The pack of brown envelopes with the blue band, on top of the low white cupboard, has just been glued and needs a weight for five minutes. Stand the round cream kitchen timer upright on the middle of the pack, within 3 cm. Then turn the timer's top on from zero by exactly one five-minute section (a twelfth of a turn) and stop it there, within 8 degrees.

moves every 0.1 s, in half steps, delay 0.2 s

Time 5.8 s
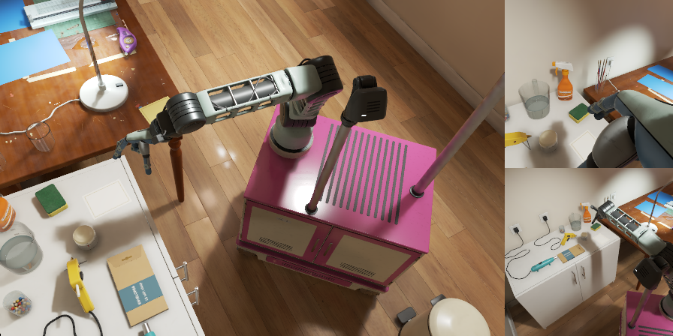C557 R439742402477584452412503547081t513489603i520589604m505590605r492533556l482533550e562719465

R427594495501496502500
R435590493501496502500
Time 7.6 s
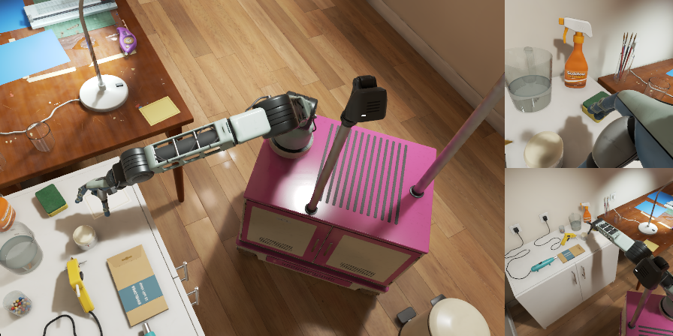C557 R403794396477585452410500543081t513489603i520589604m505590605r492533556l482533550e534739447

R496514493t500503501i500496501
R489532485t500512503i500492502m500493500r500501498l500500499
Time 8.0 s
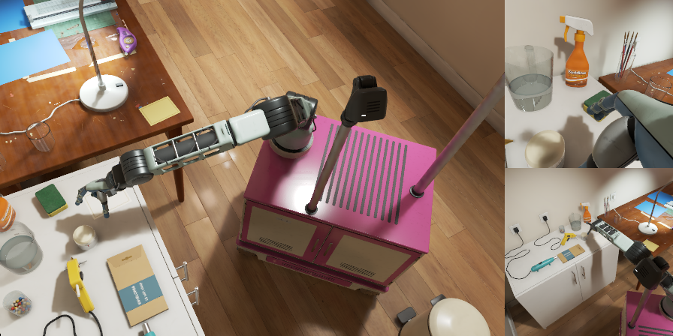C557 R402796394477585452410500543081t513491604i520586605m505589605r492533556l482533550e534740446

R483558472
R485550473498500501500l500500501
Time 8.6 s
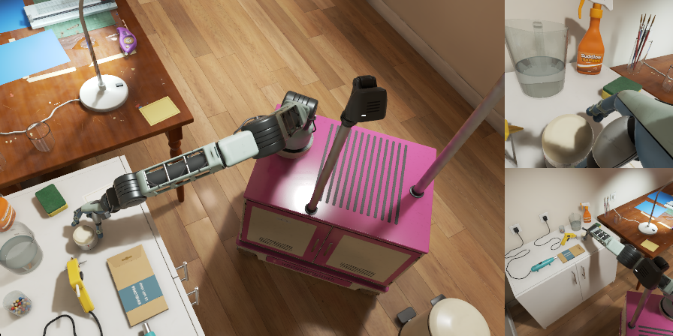C557 R397812386477585452410500543079t513494605i520585606m505585605r492533555l482533550e527752438

R498510494e494510495
Re499502498
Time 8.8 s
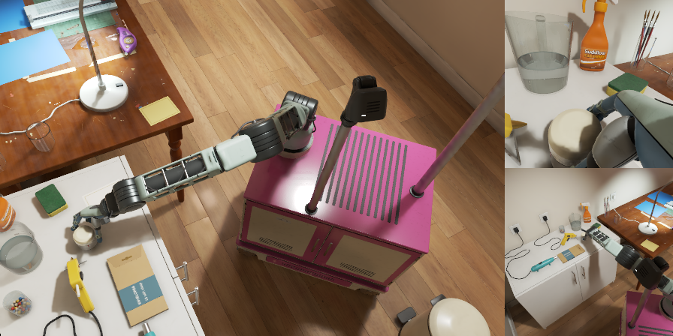C557 R396816384477585452410500543079t513494605i520585606m505585605r492533555l482533550e526755437

hold
Rt500504500i500498500m500496500
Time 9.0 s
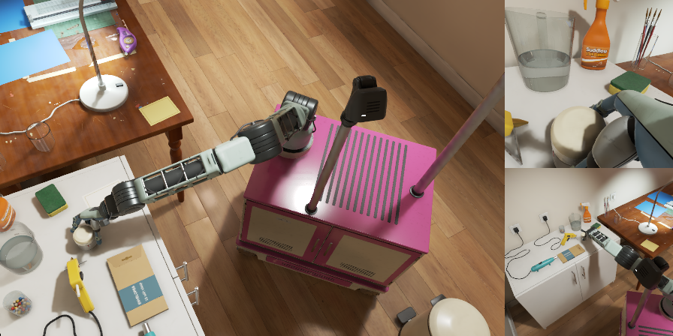C557 R396817383477585452410500543079t513494605i520585606m505585605r492533555l482533550e525756437

Rt500511500i500490500m500488500
Rt500511500m500488500
Rt500510499i500491499m500488500
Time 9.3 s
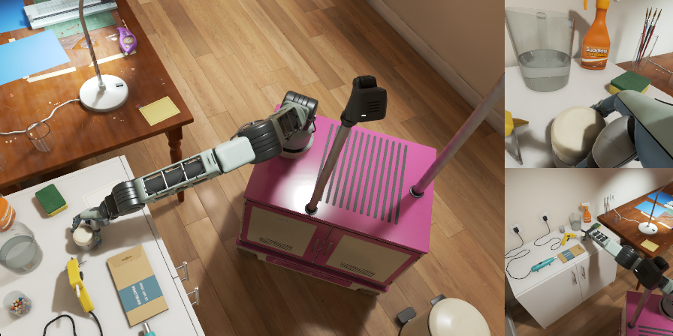C557 R396817383477585452410500543078t513494605i520585606m505585605r492533555l482533550e525756437

Rt500505500i500491500m500495500
Ri500501500m500498500l500500499
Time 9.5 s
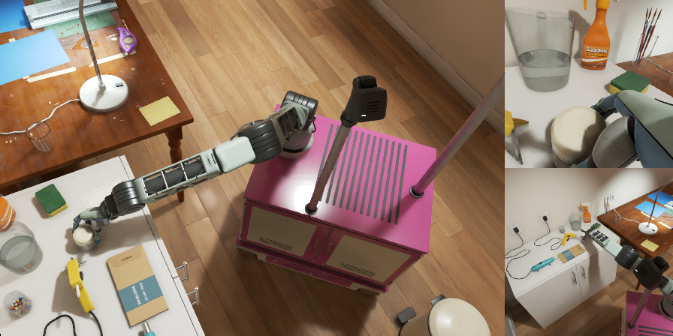C557 R396817383477585452410500543064t513501605i520578606m505577605r492533555l482533550e525756437

Rt501514500i500498500m500495499r500501498l500500498
Rt501523498i499494500m500491498r500500497l501500498
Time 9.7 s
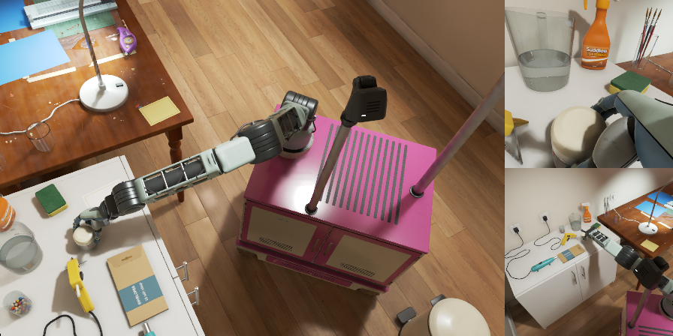C557 R396817383477585452410500543057t512503604i520573606m505572605r492533555l482533550e525756437

Rt501523498i499491500m500489498l501500498
Rt501524497i499488500m500487498r500500498l501500498
Rr500500498
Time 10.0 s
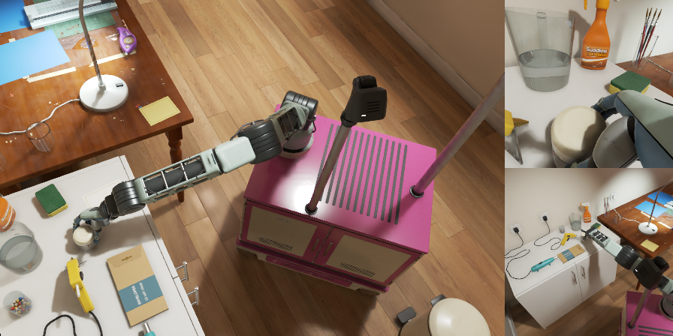C557 R396817383477585452410500543055t513506605i520575605m505573605r492534553l482533548e525756437

Rr500500498l500500498
Rt502524497r500500498
hold
Rr500501498l500501498
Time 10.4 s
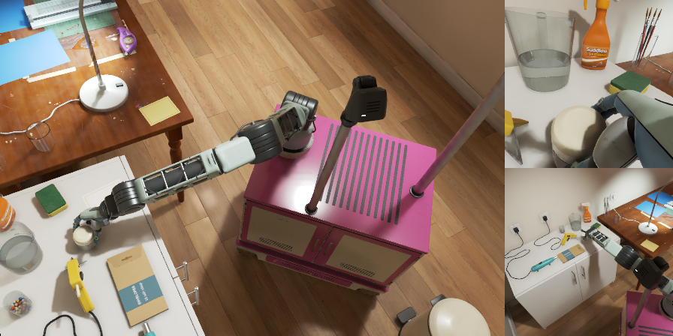C557 R396817383477585452410500543055t513506605i520574606m505572605r492533550l482533546e525756437

R501494502
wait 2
Rr500501499l500501499
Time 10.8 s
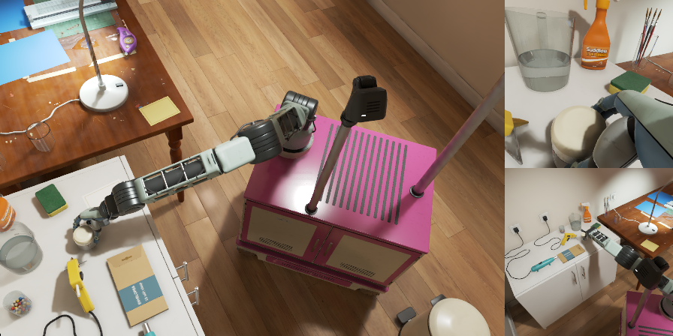C557 R396817383477585452410500543055t513506605i520574606m505572605r492534549l482534544e525756437

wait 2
R509476501
R519458500r499501499
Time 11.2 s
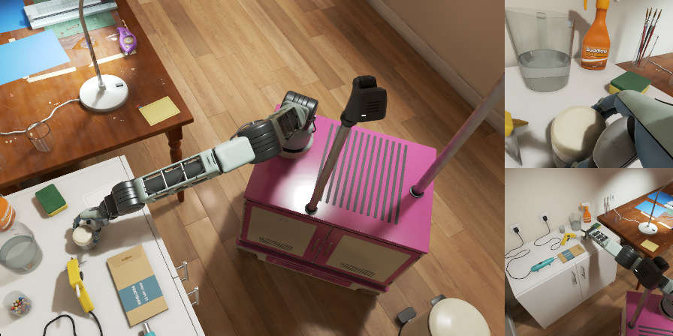C557 R395817383477585452410500543055t513506605i520574606m505572605r492535548l482535543e525756437

R537446491
R552444478
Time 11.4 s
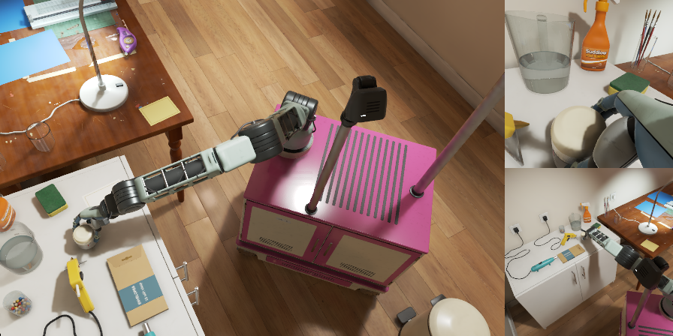C557 R396815383477585452410500543055t513506605i520574606m505572605r492535548l482535543e525756437

R567452460501498502500
R578462449501496502500e560482490
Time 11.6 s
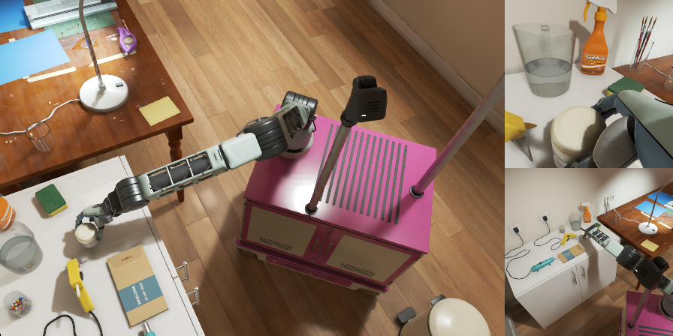C557 R401809381477585452410500543055t513506605i520574606m505572605r491536547l482535543e529753437

R582476441500496500500
R582484439500496500500
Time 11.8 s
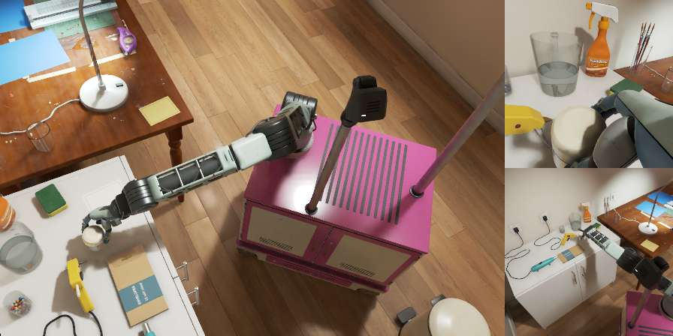C557 R409805376477585452409500542055t513506605i520574606m505572605r491536547l482535543e535751436

R577496438500496500500
R570504443500496500500
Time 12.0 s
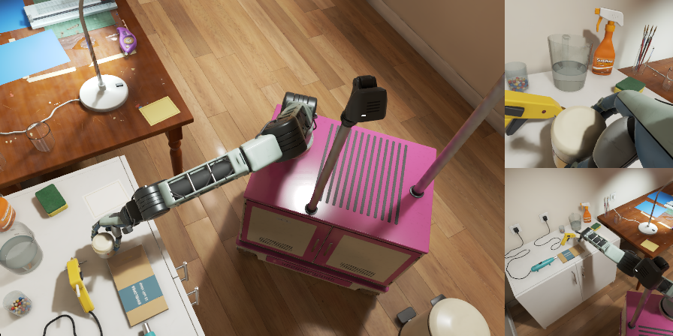C557 R418803369478585451409500541055t513506605i520574606m505572605r491536547l482535543e542750435

R564512444
R554514452
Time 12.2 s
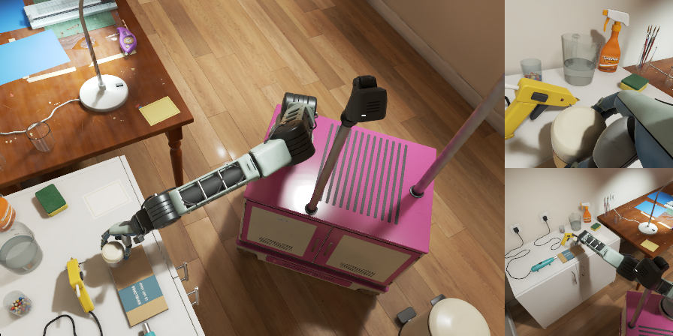C557 R424803365478585451408500540055t513506605i520574606m505572605r491536547l482535543e548750432

R542522460500498500500
R530524468e513516488
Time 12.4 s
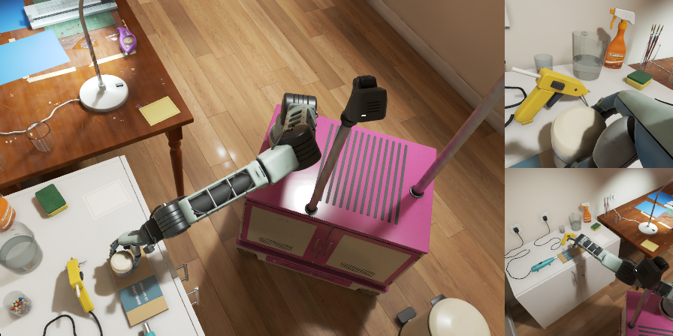C557 R432805357479585451408500539055t513506605i520574606m505572605r491536547l482535543e552752430

R518522478
R512520484
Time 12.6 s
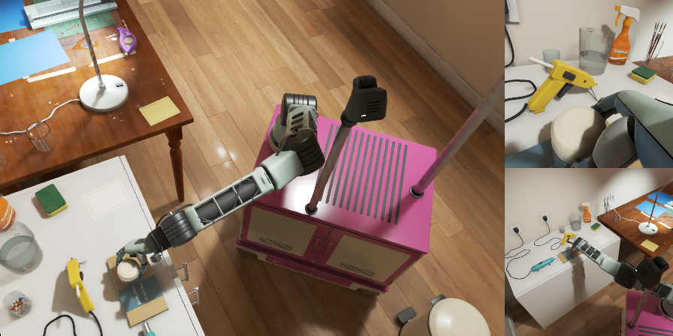C557 R436808353479585451408500538055t513506605i520574606m505572605r491536547l482535543e555755428

R506512492
hold
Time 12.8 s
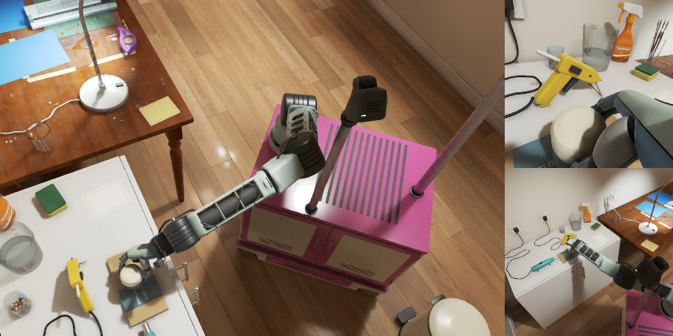C557 R438811350479585451408500538055t513506605i520574606m505572605r491536547l482535543e556757427

hold
R504500505
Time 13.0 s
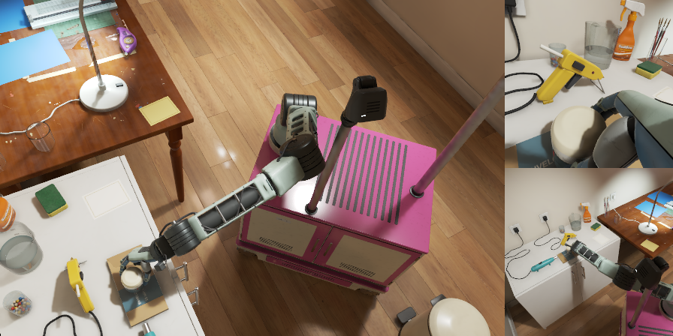C557 R438812349479585451407500538055t513506605i520574606m505572605r491536547l482535543e556758426

R504504507
R504508505
R503510501t502518499i499491500m500490499
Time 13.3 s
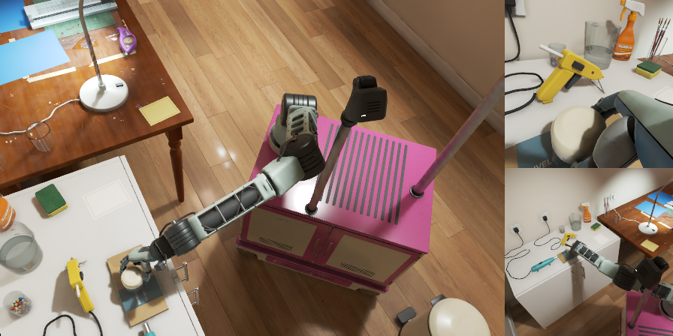C557 R438812350480585451408500538055t513506605i520574606m505572605r491536547l482535543e556758426

R503506501t501506500i500497500m500497500
Rt500499500i500501500m500501500
